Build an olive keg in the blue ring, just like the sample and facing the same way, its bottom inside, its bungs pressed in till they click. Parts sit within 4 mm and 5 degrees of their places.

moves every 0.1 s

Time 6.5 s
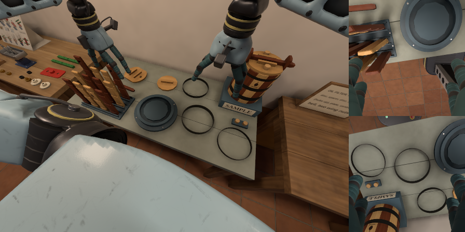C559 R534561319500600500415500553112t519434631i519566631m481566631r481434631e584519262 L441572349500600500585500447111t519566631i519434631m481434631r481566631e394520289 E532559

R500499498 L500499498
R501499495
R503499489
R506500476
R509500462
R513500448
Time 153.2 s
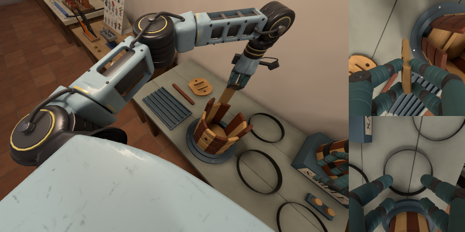C559 R615595257500600500436500423035t519474631i519526631m481526631r481474631e617547181 L564588342499600499464499407004t519510630i519489630m481491630r481512630e489538327 E532559

L535501460500542499500
L522505459500535499500
L506514462500526499500
L493519469500516499500
L486520477
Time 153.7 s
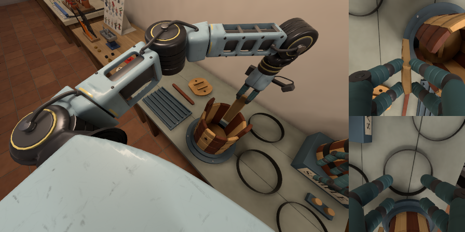C559 R614595258500600500436500423035t519474631i519526631m481526631r481474631e617547182 L572592327500600500427500432004t519510630i519489630m481491630r481512630e496540322 E532559

L487515485
L491509492500501500500
hold
hold
hold
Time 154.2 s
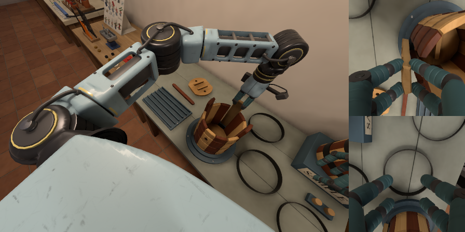C559 R615595258500600500436500423035t519474631i519526631m481526631r481474631e617547181 L570596324500600500426500433004t519510630i519489630m481491630r481512630e493541325 E532559

hold
L495499497499502501500
L493499495498504501500i500524486m500521488r500479489
L491499493498504501500
L490500492499504501500
L490500492500503500500
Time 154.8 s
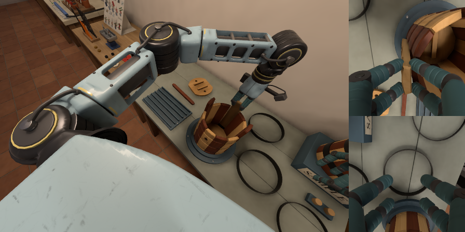C559 R615595258500600500436500423035t519474631i519526631m481526631r481474631e617547181 L568596322499600499423498436004t519510630i519489630m481491630r481512630e492541326 E532559

L490501493t500484493i500525486m500522488r500478489
L492502494501500498500
L493503495501500498500
L495505497i500524486
L497507498t500485493m500521489r500479490
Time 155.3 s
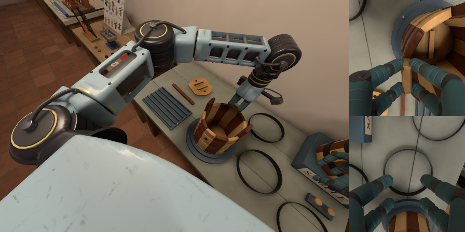C559 R615595258500600500436500423035t519474631i519526631m481526631r481474631e617547181 L566597320500600500422500437004t519510631i519489630m481491630r481512630e489541328 E532559

L498507499i500523487r500480490
L499507500
L499508500t500486494i500522488m500520490r500481491
L499509500m500519490
L499510500
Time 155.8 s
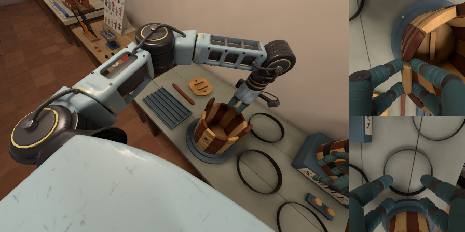C559 R615595258500600500436500423035t519474631i519526631m481526631r481474631e617547181 L566600320500600500422500437004t519510631i519489630m481491630r481512630e489543328 E532559

L499510500
L499508500r500482491
hold
hold
hold
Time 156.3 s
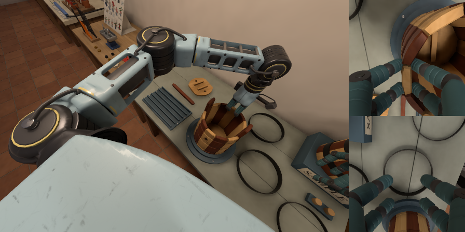C559 R615595258500600500436500423035t519474631i519526631m481526631r481474631e617547181 L566603321500600500422500437004t519510631i519489630m481491630r481512630e489544328 E532559

Lt500493497i500511495m500509496r500491496
Lt500501500i500500501m500499500r500499500
Lt500502500i500498500m500498500r500502500
Lt500504500i500496500m500496500r500504500
Lt500509500i500492499m500492500r500509500
Lt500509500i500491500m500490501r500509500
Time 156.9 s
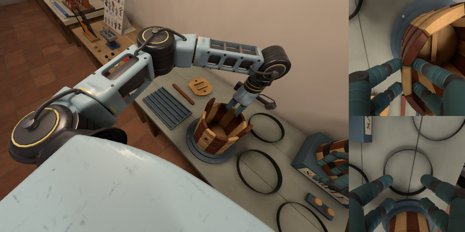C559 R615595258500600500436500423035t519474631i519526631m481526631r481474631e617547181 L566603321500600500422500437014t519515631i519485631m481486630r481517631e489544328 E532559

Lt500506500i500494500m500493501r500505500
Lr500501500
L498496500
L498491500
L498483500
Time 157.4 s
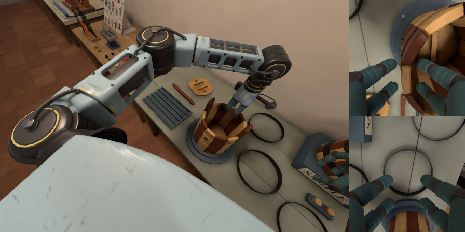C559 R615595258500600500436500423035t519474631i519526631m481526631r481474631e617547181 L566603321500600500422500437025t519521631i519479631m481480631r481521631e489544328 E532559

L498474499
L499463499
L499453499
L499447500
L498446500
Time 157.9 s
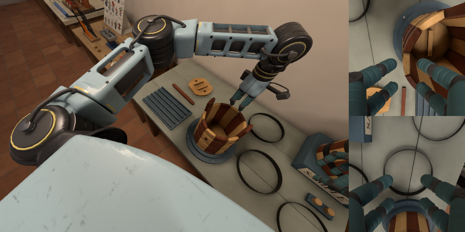C559 R615595258500600500436500423035t519474631i519526631m481526631r481474631e617547181 L566589321501600500422500437025t519521631i519479631m481480631r481521631e489538327 E532559

L498452499
L498463499
L498476499
hold
L498494500
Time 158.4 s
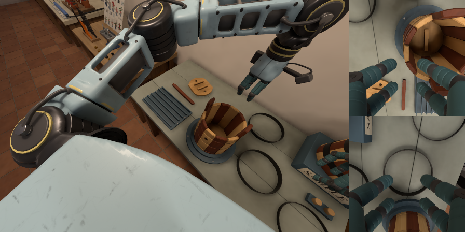C559 R615595258500600500436500423035t519474631i519526631m481526631r481474631e617547181 L566575321500600500422500437025t519521631i519479631m481480631r481521631e490532325 E532559

hold
hold
hold
B500499500
B497494504
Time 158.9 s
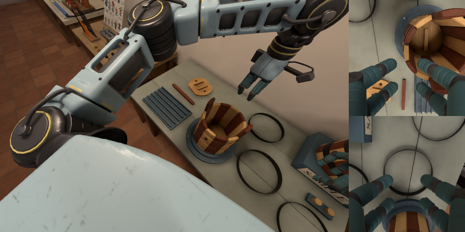C559 R615595258500600500436500423035t519474631i519526631m481526631r481474631e617547181 L566574321500600500422500437025t519521631i519479631m481480631r481521631e490531325 E532559

B493484511
B488472520
B484461527
B480452533
B478446538
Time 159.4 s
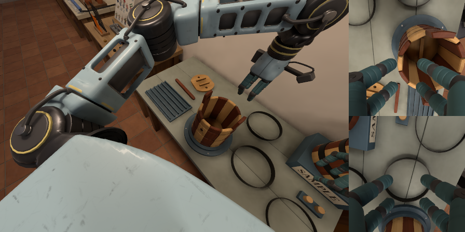C559 R615595257500600500436500423035t519474631i519526631m481526631r481474631e615547182 L566574320500600500422500437025t519521631i519479631m481480631r481521631e490531327 E532559

B477442541
B476442541
B477443540
B479448537
B482455532
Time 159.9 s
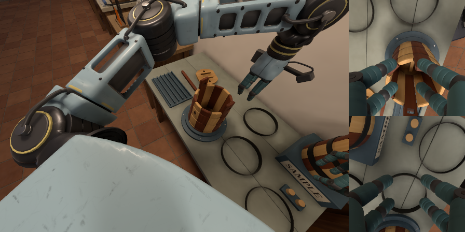C559 R615595258500600500436500423035t519474631i519526631m481526631r481474631e617547182 L566574321500600500422500437025t519521631i519479631m481480631r481521631e490532326 E532559

B485464525
B489475518
B494487510
hold
hold
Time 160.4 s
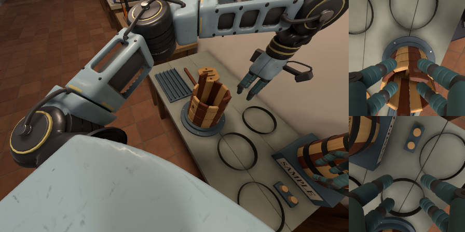C559 R614595258500600500436500423035t519474631i519526631m481526631r481474631e617547183 L565574321500600500422500437025t519521631i519479631m481480631r481521631e489532326 E532559

hold
hold
hold
hold
hold
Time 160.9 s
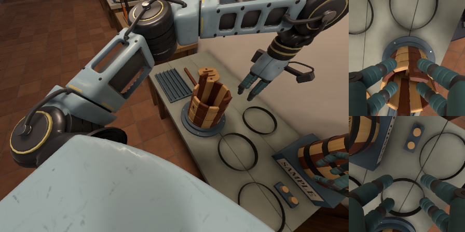C559 R615595258500600500436500423035t519474631i519526631m481526631r481474631e616547182 L566574321500600500422500437025t519521631i519479631m481480631r481521631e489531325 E532559

hold
E497500
E479498
E449494
E415491
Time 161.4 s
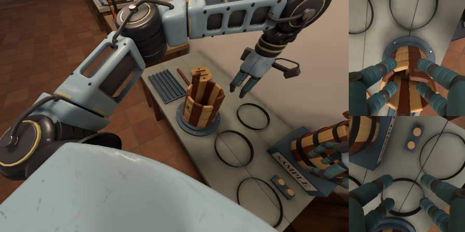C559 R612595269500600500445500416035t519474631i519526631m481526631r481474631e622547194 L556575327500600500430500429025t519521631i519479631m481480631r481521631e480532323 E525559

E389488
E379487
E388488
E416491
hold
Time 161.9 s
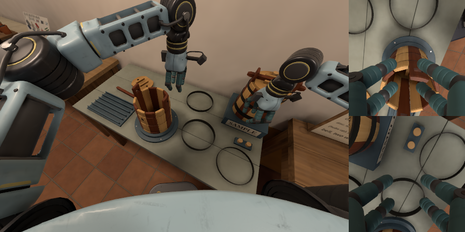C555 R577596321500600500497500400035t519474631i519526631m481526631r481474631e625548261 L500576341500600500477500403025t519521631i519479631m481480631r481521631e437533298 E494555

hold
hold
hold
hold
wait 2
R497505501500498500500 L499499496500497500500t500505500i500495500m500494500r500505500
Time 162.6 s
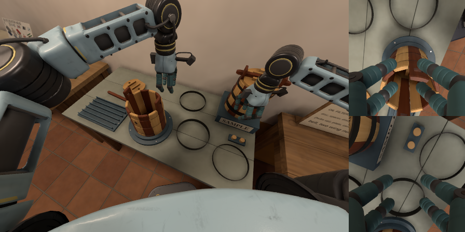C555 R573596324500600500501500400035t519474631i519526631m481526631r481474631e624548267 L495576341500600500481500402025t519521631i519479631m481480631r481521631e434533295 E491555

R494513504500496500500 L498499492500492500500
R489527511500491500500 L497499484500484500500m500495500
R484540517500487500500 L495500477500476500500
R479553522501483500500 L494500470500468500500
R476561525501481500500 L493500465500462500500
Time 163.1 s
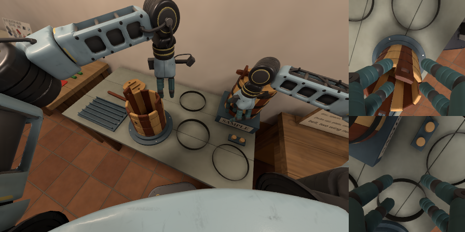C555 R568610330500600499516499401035t519474631i519526631m481526631r481474631e622550273 L494576334500600500508500400035t519526631i519474631m481474631r481526631e430532294 E491555

R475565527501479500500 L493499461500458500500
R474566527501479500500 L493499459499456500500
R475564526501479500500e473520537 L493500458499455500500
R477559524502481500500 L493500459499455500500
R482547519502485500500 L493501460499455500500
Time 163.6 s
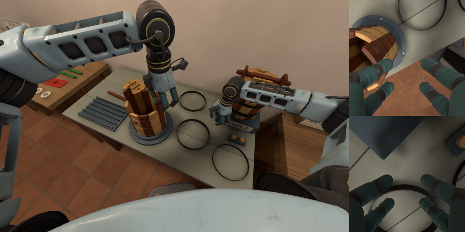C555 R560632340500600499539499408035t519474631i519526631m481526631r481474631e613558288 L492576320500600501557501418035t519526631i519474631m481474631r481526631e421530291 E491555

R486534513502489500500 L494504463499455500500
R492519507 L497510469499455500500e490493494
L499517477499455500500e494495496
L502525486499455500500
L503532494499455500500
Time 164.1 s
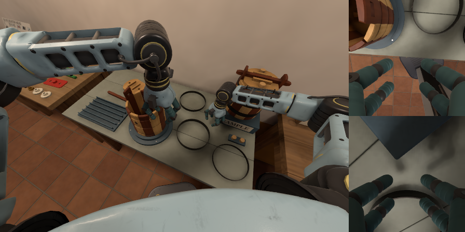C555 R557641343500600500548500412035t519474631i519526631m481526631r481474631e608561292 L491581309500600500596500470035t519526631i519474631m481474631r481526631e417527289 E491555

R499500499 L504536499500455500500
L505538501500455500500
L506538501501456500500
L506538501500456499500
L506538501501456499500
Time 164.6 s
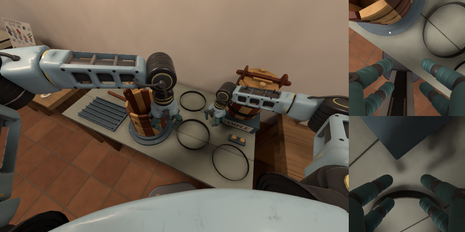C555 R557641343500600500548500412035t519474631i519526631m481526631r481474631e608561292 L494596310500600500596500529035t519526631i519474631m481474631r481526631e420531291 E491555

L506539501500455499500
L506539501500455500500
L506539502500455500500
L506539501501455500500e513511506
L505539502501455500500
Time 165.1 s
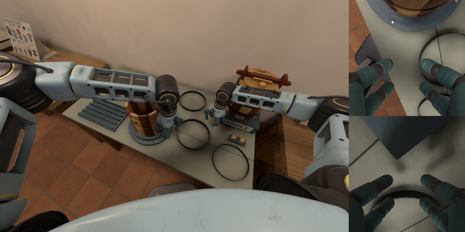C555 R557641343500600500548500412035t519474631i519526631m481526631r481474631e608561292 L496612311500600500562500578035t519526631i519474631m481474631r481526631e424536294 E491555

L505539501501455500500
L505538502500455500500
L506538501500455500500
L506538501500455500500
L506539501501456499500
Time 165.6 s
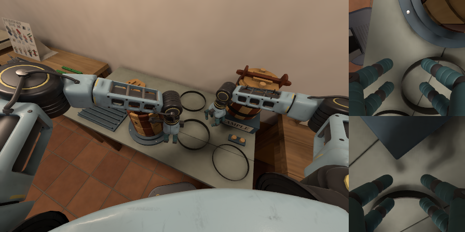C555 R557641343500600500548500412035t519474631i519526631m481526631r481474631e608561292 L499627312500600499506501600035t519526631i519474631m481474631r481526631e429542296 E491555

L506538502501456500500
L505535501501459499500
L505531501500464500500
L503524500501472500500
L502517500501480500500
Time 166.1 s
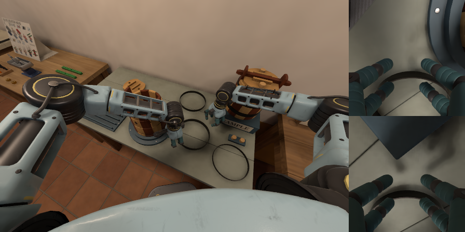C555 R557641343500600500548500412035t519474631i519526631m481526631r481474631e608561292 L501639313500600500458500591035t519526631i519474631m481474631r481526631e434550297 E491555

hold
hold
L499501499500498500500
hold
hold
hold
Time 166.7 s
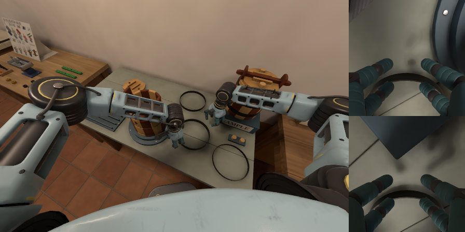C555 R557641343500600500548500412035t519474631i519526631m481526631r481474631e608561292 L501641313500600500452500588035t519526631i519474631m481474631r481526631e435551297 E491555

R499504498 L498504498
R498510497500499500500 L497510497
R498519497 L497519497
R499524498 L498524498
R499524498 L499524499
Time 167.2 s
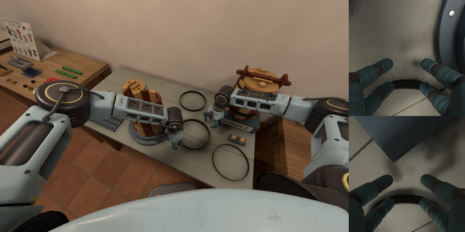C555 R556647343500600500549500413035t519474631i519526631m481526631r481474631e607563293 L501647313500600500452500588035t519526631i519474631m481474631r481526631e435554297 E491555

R499520499 L499520499
R499515498 L500515499
R498510498 L501511500
R496506497 L502507501
R495503497 L503503501
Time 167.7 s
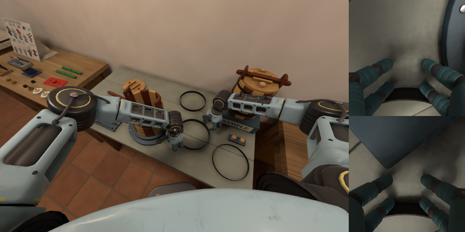C555 R556652342500600500549500413035t519474631i519526631m481526631r481474631e606566293 L501652313500600500452500588035t519526631i519474631m481474631r481526631e437558297 E491555

R494501496 L504500502
R494500496 L505499502
R494499496 L505499502
R495499496 L504500501
hold
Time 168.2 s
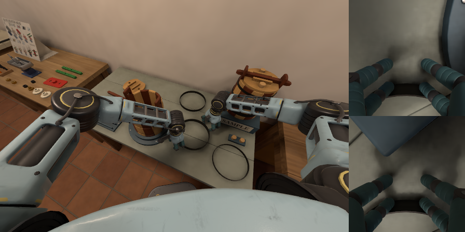C555 R554652342500600500548500412035t519474631i519526631m481526631r481474631e605566294 L503652314499600500452500588035t519526631i519474631m481474631r481526631e439558297 E491555

R497498497 L502499500
R497495498 L501495500
R497490498 L501490500r500500501
R497480498 L501480500m500501500e497486501
R497469497 L501469500e496481502
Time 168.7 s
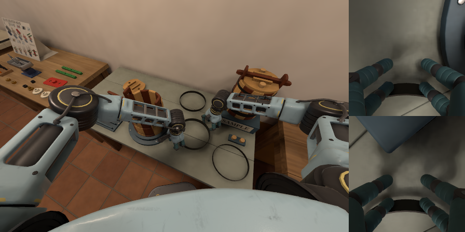C555 R554650341500600500548500412035t519474631i519526631m481526631r481473631e606565293 L503650314499600500452500588035t519526631i519474631m481473631r481526631e439557297 E491555

R496457497e507482498 L500457500501500499500e490473502
R495448496499500501500r500501499e508481497 L498449499501501498500e485470500
R493440495499501502500 L495440499501501497500
R490435494498501503500r500502499 L492435499501502497500
R489431494498501503500 L490431499501502497500
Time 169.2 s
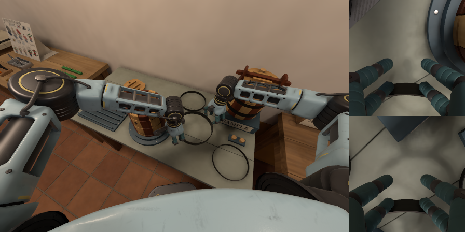C555 R553632341499600500547501412035t519474631i519526631m481526631r481473631e609558291 L501632314501600501453500588035t519526631i519474631m481473631r481526632e433546297 E491555

R489430493498501503500 L490429499502502497500m500502499r500501499
R489429493498502503500 L490429499502502496500
R489429493498502503500r500502500 L490429499502502496500
R488429493498502504500 L489429499501503496500
R487430494498501504500e496479506 L487429500501503496500m500502500e484482489
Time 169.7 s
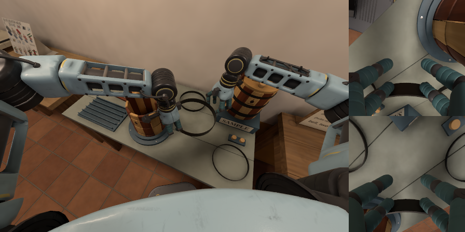C555 R549603339494600498544501410035t519474631i519526631m481526631r481473631e611552291 L497603313506600503456500590035t519526631i519474631m481474631r481527631e422533293 E491555

R481432495498501504500 L481431502501503496500e475474482
R474436498497502504500 L473436505502502496500
R461446502497502504500r500502500 L461446509502502496500
R449458507497502504500 L450458513502503496500
R440473512498502504500 L441473518502503496500r500499500
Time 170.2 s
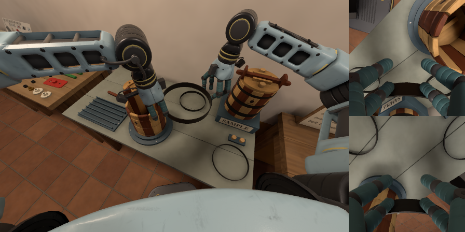C555 R538581341489599495541500409035t519474631i519526631m481526631r481474631e604544297 L484581317511599505459500591035t519526631i519474631m481474631r481527631e409525285 E491555

R434485515498502504500m500500499 L435485521502503496500
R432493516499502504500 L433494522502502496500r500499501
R431497516499501504500r500502499e446495528 L432497522502502497500
R431498516499501504500e444494524 L432499522502502497500
R432499515499501504500 L433499522502502497500
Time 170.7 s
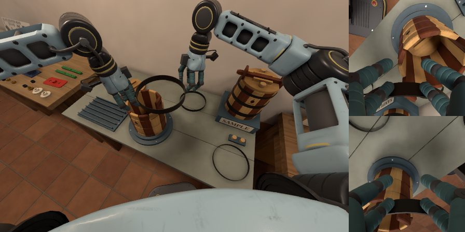C555 R513579348485599493538499408035t519474631i519526631m481527630r481474631e586542309 L459579325516598506462500592035t519526631i519474631m481474631r481526632e393530273 E491555

R435499515500502504500m500499500 L436500521501502497500
R441499513500502504500r500502500 L442500520501502497500
R453499510 L455500515
R466499506m500499501 L469499511
R480499502 L483498506r500499499
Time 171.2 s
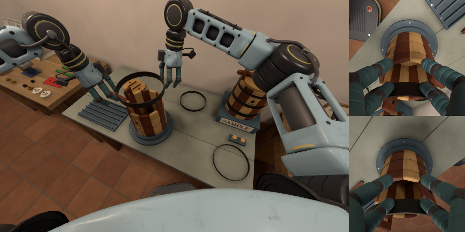C555 R495579353482598493536499407035t519474631i519526631m481526631r481474631e567541314 L439580332520598506464501593035t519526631i519474631m481474631r481526632e387535265 E491555

R490499500 L494498503501500500500
hold
Rm500499500
R498499497500499501500
L502499499
R499499497 L503499499
R500502499r500503500 L504502501
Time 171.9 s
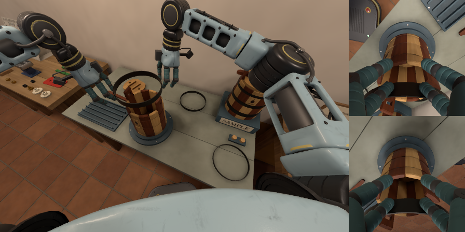C555 R493579353481598493536500407035t519474631i519526631m481526631r481474631e565541314 L438580333519598507464500593035t519526631i519474631m481474631r481526631e386535265 E491555

R501507500 L505507502m500503499r500499500
R502518501 L506517503
R501529500m500499499r500503499 L505528502e501506504
R500541499 L504541501
R499550498e504521500 L503550500
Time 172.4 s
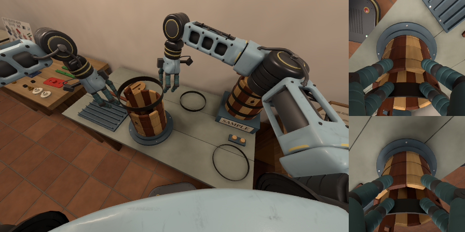C555 R493589354481598493536500407035t519474631i519526631m481526631r481474631e566545314 L438589334519598507464501593035t519526631i519474631m481474631r481526631e386537266 E491555

R499557497e502524500 L503557499e500512503
R499560497e501525500 L503559499e500520505
R498559497 L502561499e502521507
R498556497 L502562499
R497549497 L502557498
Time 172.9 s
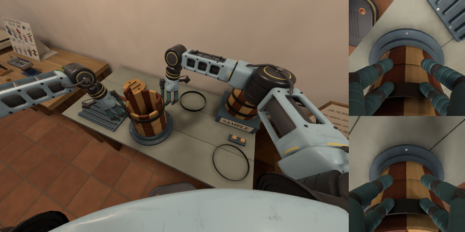C555 R493612354481598493536500407035t519474631i519526631m481526631r481474631e566554314 L438613334519598506464501593035t519526631i519474631m481474631r481526631e386544267 E491555

R498541496 L502549498
R499529497m500498500 L503535499
R500520497 L504523500m500503500r500499501
R501513498r500503500 L505514500
R501511498 L505510500
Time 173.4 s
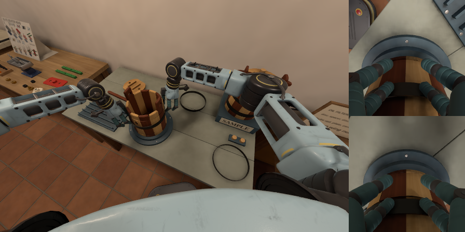C555 R494622354481598493536500407035t519474631i519526631m481526631r481474631e566560313 L438625333519598507464501593035t519526631i519474631m481474631r481526632e386550268 E491555

R500516498 L504511500
R498524498 L503516500
R498535497 L502526500r500499499
R498542497 L502535500
R498541497m500499501e490518496 L502536500
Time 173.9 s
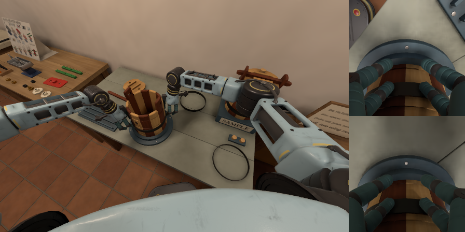C555 R494633354481598492536500407035t519474631i519526631m481526631r481474631e564565313 L438634334519598507464501593035t519526631i519474631m481474631r481526631e388553270 E491555

R498534498r500503499e489514497 L503531499
R500523498e493509498 L502521499
R501513499m500499500 L500513499
R504506499 L498506497
R507502501m500499499 L495502497m500503499
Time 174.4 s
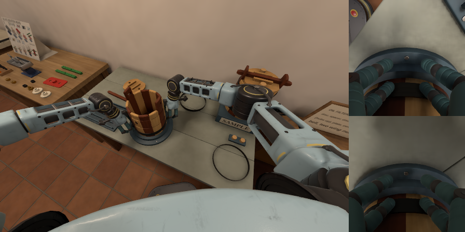C555 R494641355481598493536500407035t519474631i519526631m481526632r481475631e562568312 L438642333520598507464501593035t519526631i519474631m481475631r481526631e389556271 E491555

R508500501 L494500496m500503499
R507500502m500500499r500501500 L494500497m500501499
R505500501m500501500r500498501 Lm500498500
Lr500501500
hold
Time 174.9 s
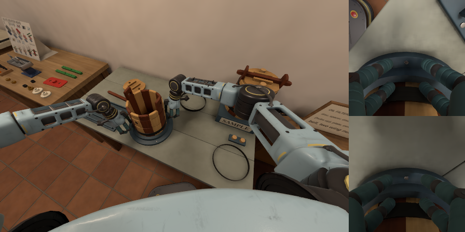C555 R496641355481598493537500407035t519474631i519526631m481526631r481475631e564568312 L436642333520598507464500593035t519526631i519474631m481475631r481526631e388556270 E491555

hold
Rr500499500
hold
L502499499
R502499499
hold
L502499499
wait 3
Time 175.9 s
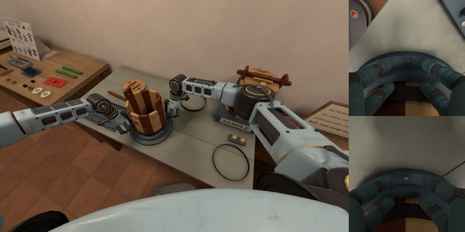C555 R496641355481598493537500407035t519474631i519526631m481526631r481474631e564568312 L437642333520598507464500593035t519526631i519474631m481475631r481526631e388556270 E491555

R503493499 L498492498
R506487501500501500500 L496485498e497491497
R515481505501504499500 L494478497
R525480510501508497500t500505500i500495500m500495500r500506500 L494477496
R540488517502514495500 L495482497
